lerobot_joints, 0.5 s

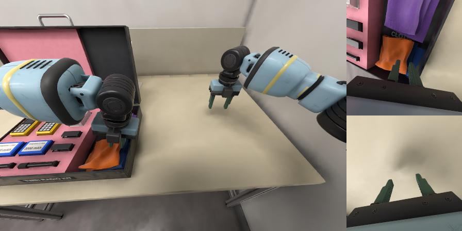R joints 122 29 -84 71 88 -95 43, 631 -209 73, 0 0 -100, -3 -100 0, 61. L joints 137 35 -104 119 97 -99 87, 428 192 76, -1 33 -94, 8 -94 -33, 23. Torso joints 339. Base. Head 0 45. Camera 218 0 422, 71 0 -71, 0 -100 0
{"right_j1.pos": 121.8, "right_j2.pos": 29.3, "right_j3.pos": -84.5, "right_j4.pos": 70.7, "right_j5.pos": 88.2, "right_j6.pos": -95.1, "right_j7.pos": 42.9, "right_grip.pos": 55, "left_j1.pos": 137.2, "left_j2.pos": 34.8, "left_j3.pos": -103.5, "left_j4.pos": 118.9, "left_j5.pos": 96.7, "left_j6.pos": -99.4, "left_j7.pos": 86.6, "left_grip.pos": 21, "t1.pos": 339.0, "forward.pos": 0.0, "left.pos": 0.0, "turn_left.pos": 0.0, "pan.pos": 0.0, "tilt.pos": 45.1}

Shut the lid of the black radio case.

{"right_j1.pos": 121.8, "right_j2.pos": 29.3, "right_j3.pos": -84.4, "right_j4.pos": 70.7, "right_j5.pos": 88.3, "right_j6.pos": -95.1, "right_j7.pos": 42.9, "right_grip.pos": 55, "left_j1.pos": 144.3, "left_j2.pos": 43.2, "left_j3.pos": -98.9, "left_j4.pos": 118.9, "left_j5.pos": 100.3, "left_j6.pos": -99.5, "left_j7.pos": 91.4, "left_grip.pos": 23, "t1.pos": 338.5, "forward.pos": 0.1, "left.pos": 0.1, "turn_left.pos": 0.0, "pan.pos": 0.0, "tilt.pos": 45.1}
